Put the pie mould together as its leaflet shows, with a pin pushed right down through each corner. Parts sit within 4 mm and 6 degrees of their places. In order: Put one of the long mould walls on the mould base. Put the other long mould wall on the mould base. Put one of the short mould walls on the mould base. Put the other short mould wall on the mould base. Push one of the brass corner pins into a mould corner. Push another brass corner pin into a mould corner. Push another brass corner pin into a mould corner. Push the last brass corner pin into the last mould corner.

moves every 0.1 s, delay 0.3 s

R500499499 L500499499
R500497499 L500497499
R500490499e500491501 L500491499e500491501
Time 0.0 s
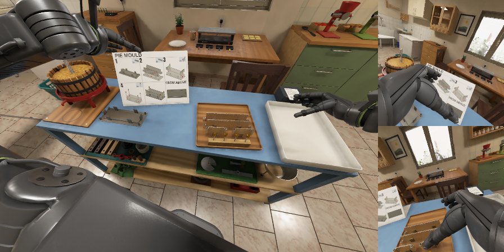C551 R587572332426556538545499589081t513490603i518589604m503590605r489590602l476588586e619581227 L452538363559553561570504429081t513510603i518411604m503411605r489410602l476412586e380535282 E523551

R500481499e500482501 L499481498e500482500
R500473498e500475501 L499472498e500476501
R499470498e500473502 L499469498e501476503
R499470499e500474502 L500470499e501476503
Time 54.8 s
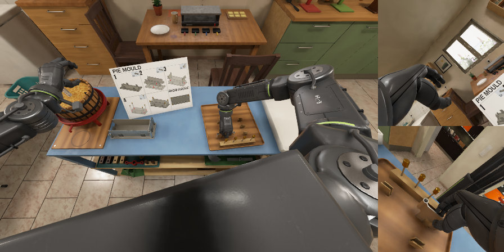C561 R548661331500600500512500401012t513526604i520550606m506551605r491533555l482533550e583567320 L399577347491561578506579439032t513483605i520438606m505439605r492466555l482467550e370556232 E484560

Rt499504500m500494500
Rt499505500
Rt500502499i499497499m500499499
Rt501508497i498494498m499497498r500501499l501500499
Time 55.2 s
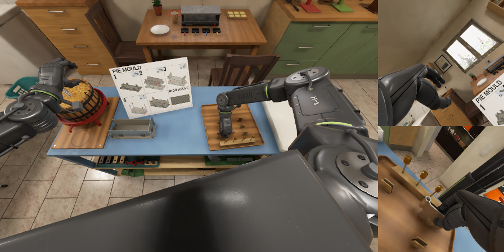C561 R548663331500600500512500401002t513530605i520544606m506545606r491533555l482533550e582569320 L399577347491561578506579439032t513483605i520438606m505439605r492466555l482467550e370556232 E484560

Rt502513494i498492496m499495496r500500497l501500498
Rt502515494i498491496m499494496
R500498499m499493496r500500498l501500498
R500488499m500494497r500500498l501500498
R501475499r500500498e508484500
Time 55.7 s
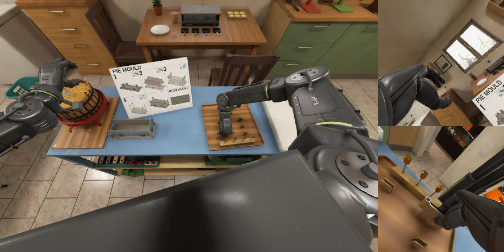C561 R548663331500600500512500401000t513532604i520543606m505543605r491534554l482533549e582569320 L399577347491561578506579439032t513483605i520438606m505439605r492466555l482467550e370556232 E484560

R501462499r500500498l500500498e512476499
R500453499500501500500e511469500
R494447498500505500500r500500498l500500498e512466498
R486444496500512500500e511469497
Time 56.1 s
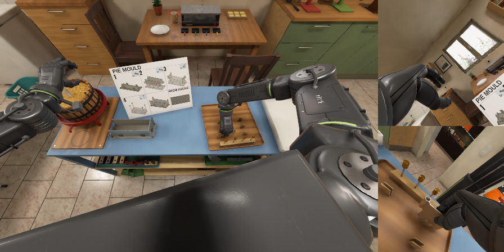C561 R548658331500600500512500401000t513532604i521542605m506543604r492533551l483533546e584566319 L399577347491561578506579439032t513483605i520438606m505439605r492466555l482467550e370556231 E484560

R472446493499521500500
R458448491499528500500r500501498l500501499
R445453488499532500500
R436458486499534500500e490485506
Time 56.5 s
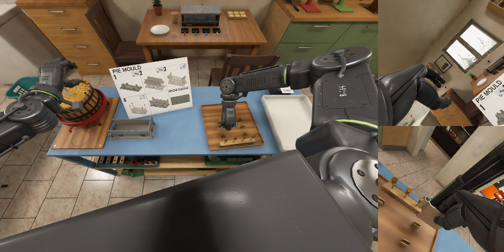C561 R545640331500600501503501400000t513532604i521542605m506543605r492533549l482533544e589555318 L399577347491561578506579439032t513483605i520438606m505439605r492466555l482467550e370556232 E484560

R430463484499534501500e485488509
R428468484499533501500
R432474485500529501500
R441481486500525501500
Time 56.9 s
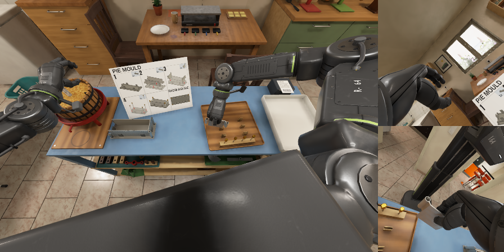C561 R526623327501600501466501406000t513532604i521542605m506543605r492534548l482534544e589549318 L399577347491561578506579439032t513483605i520438606m505439605r492466555l482467550e370556232 E484560

R456488489500518502500
R472493493499512502500
R486496496
hold
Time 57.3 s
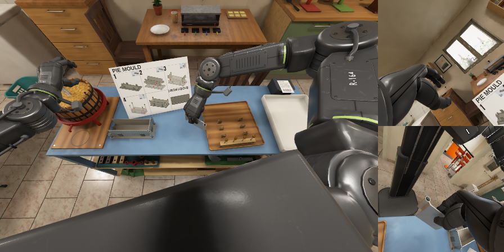C561 R503615322502600500437501423000t513532604i521542605m506543605r492534548l482534544e582544322 L399576347491561578506579439032t513483605i520438606m505439605r492466555l482467550e370556232 E484560

hold
R500500499
hold
hold
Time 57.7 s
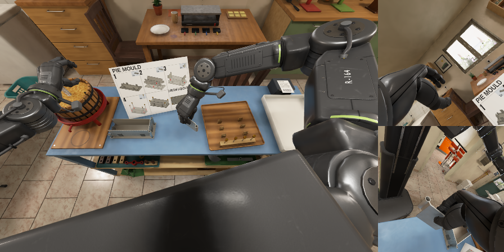C561 R498613321500600500431500428000t513532604i521542605m506543605r492534548l482534544e579544324 L399576347491561578506579439032t513483605i520438606m505439605r492466555l482467550e370556232 E484560

B501505498
B502513495
B503522491
B505531487
Rt503515495r500501499l500501499 B506539483
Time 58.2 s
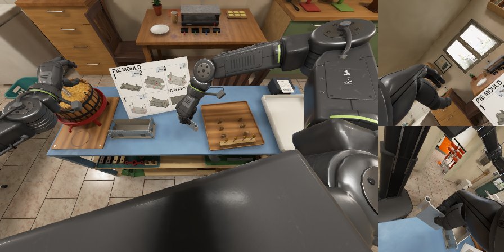C561 R497614321500600499431499428000t513532604i521542605m506543605r492534548l482534544e578544324 L399576347491561578506579439032t513483605i520438606m505439605r492466555l482467550e369556231 E484560

B507546481
B508551478
B510556476
B510559475
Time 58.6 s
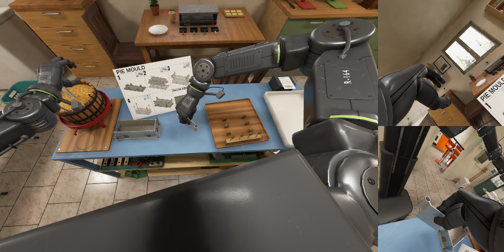C561 R497614321500600499431499428000t513532604i521542605m506543605r492534548l482534543e577544324 L399576347491561578506579439032t513483605i520438606m505439605r492466555l482467550e369556231 E484560

B510561474
B510562474
B511562474
B510559475
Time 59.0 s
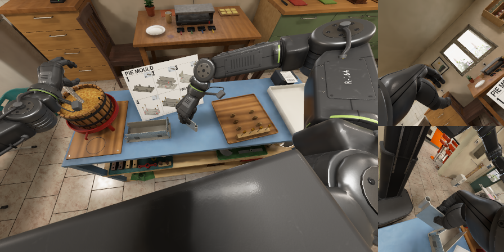C561 R497614321500600499431500428000t514532604i521542605m506543605r492535547l482535543e581544325 L399576347491561578506579439032t513483605i520438606m505439605r492466555l482467550e373556231 E484560

B509555477
B508550479
B507545481
B506537484
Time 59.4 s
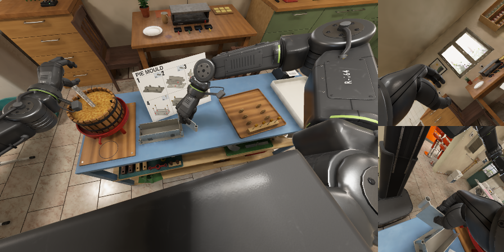C561 R498614321500600500431500428000t514533604i521542605m506543605r492535547l482535543e579544324 L399577347492561578506579439032t513483605i520438606m505439605r492466555l482467550e371556232 E484560

B505529488
B503521491
B502512495
hold
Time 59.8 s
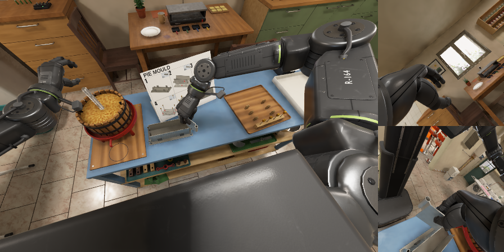C561 R498613321500600500431500428000t514532604i521542605m506543605r492535547l482535543e581544325 L400577347492561578506579439032t513483605i520438606m505439605r492466555l482467550e373556232 E484560

hold
hold
hold
hold
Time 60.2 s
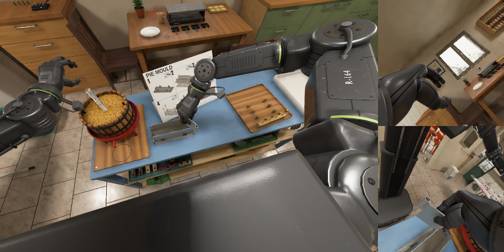C561 R498614321500600500431500428000t514532604i521542605m506543605r492535547l482535543e580544324 L400576347492561578506579439032t513483605i520438606m505439605r492466555l482467550e371556232 E484560

E498499
E484494
E461485
E442478
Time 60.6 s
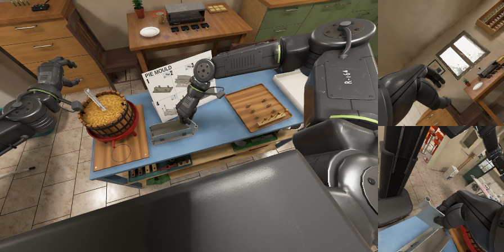C561 R497614321500600499431500428000t514532604i521542605m506543605r492535547l482535543e579544324 L399576347491561578506579439032t513483605i520438606m505439605r492466555l482467550e370556231 E484560

E441478
E459485
L501499499
hold
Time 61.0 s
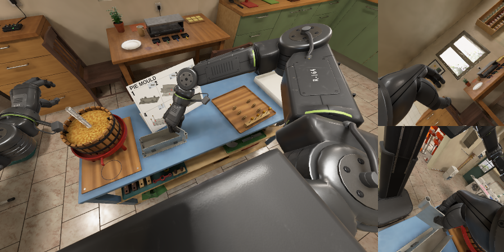C558 R486614320500600499441500419000t514532604i521542605m506543605r492535547l482535543e567545333 L386577332482561577514579440032t513483605i520438606m505439605r492466555l482467550e371557214 E477558

hold
hold
hold
hold
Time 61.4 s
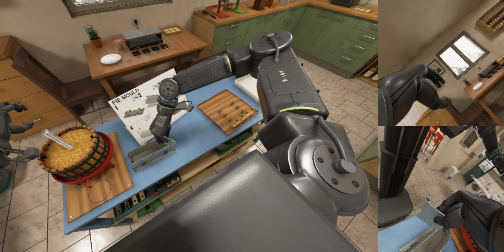C555 R475615316500600500453500412000t514532604i521542605m506543605r492535547l482535543e552546341 L373578315471561573522579443032t513483605i520438606m505439605r492466555l482467550e376558196 E469555

R482503498500504500500
R461508498500509500500
R442514497500514500500t503515494m498494498r499501500e449507503
R433519496500516500500e439508499
R429524495501518501500
R430529495501519501500
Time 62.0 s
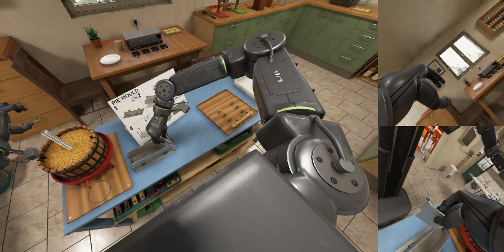C555 R469616316500600499449500414000t514532604i521542605m506543605r492535547l482535543e546546342 L373578315471561573522579443032t513483605i520438606m505439605r492466555l482467550e375558196 E469555

R433533496501521501500
R438537496501521501500e441522481
R449539496501520502500e450521480
R460537497501517502500
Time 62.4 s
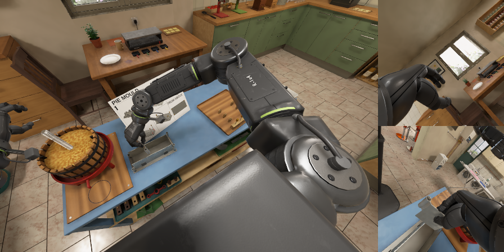C555 R448623315501600499435500424000t514533604i521542605m505543606r491536547l482535543e526551340 L373578315471562573522579443032t513483605i520438606m505439605r492466555l482467550e376558196 E469555

R476530498502512502500
R489521499
R497511500501503501500
R500504500
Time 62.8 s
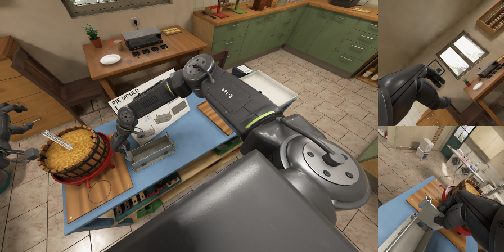C555 R425639314501600499417500444000t514533604i521542605m505543606r491536547l482535543e508559334 L373578315471561573522579443032t513483605i520438606m505439605r492466555l482467550e376558196 E469555

hold
hold
hold
hold
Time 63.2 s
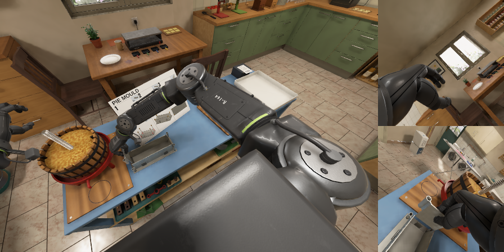C555 R422644314501600500414500449000t514533604i521542605m505543606r491536547l482535543e504562332 L373578315471561573522579443032t513483605i520438606m505439605r492466555l482467550e376558196 E469555

hold
R503499500
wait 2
Rt502515494i496491497m500493496
hold
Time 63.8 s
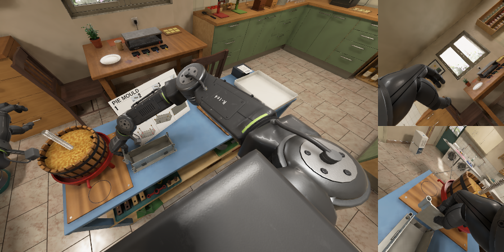C555 R422644314500600500414500449000t514533604i521542605m505543606r491536547l482535543e504562332 L373578315471561573522579443032t513483605i520438606m505439605r492466555l482467550e376558196 E469555

hold
R498505498501500503500
R495512496503500505500
R495518496
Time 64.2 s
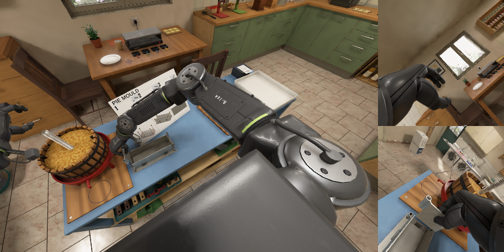C555 R422644314500600500414500449000t513533604i520543606m505543606r491536547l482535543e504562332 L373578315471561573522579443032t513483605i520438606m505439605r492466555l482467550e376558196 E469555

R497520497
R499519499
R501515499501500500500
R501509499
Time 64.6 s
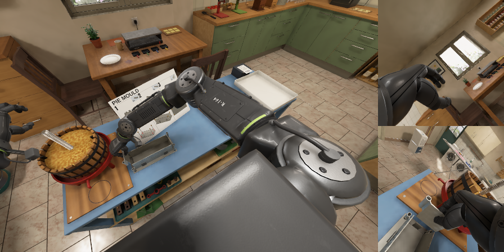C555 R420648314497600502414498449000t513533604i519543606m505543605r491536547l482535543e503565331 L373578315471561573522579443032t513483605i520438606m505439605r492466555l482467550e376558196 E469555

hold
hold
hold
R502499500
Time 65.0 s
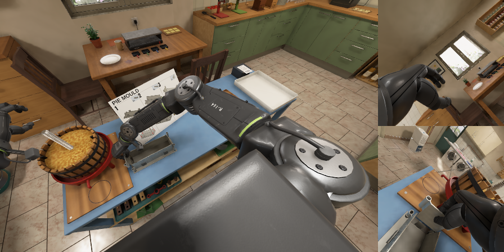C555 R420654313497600503414499449000t513533604i519543606m505543605r491536547l482535543e503570329 L373578315471561573522579443032t513483605i520438606m505439605r492466555l482467550e376558196 E469555

R503500502499498498500
R504501503498495496500t501515494m499494497
R504501501
R504502499499498498500
R504501498500502499500
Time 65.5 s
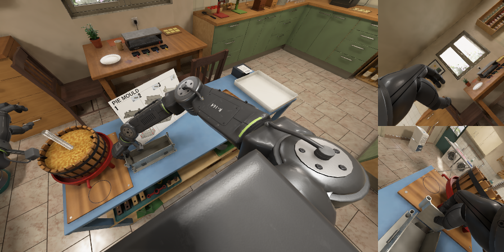C555 R420655314497600503415499448000t513533604i519543606m505543605r491536547l482535543e502571329 L373578315471561573522579443032t513483605i520438606m505439605r492466555l482467550e376558196 E469555

R504502498500504500500
R503502498
R501504499
R501505500
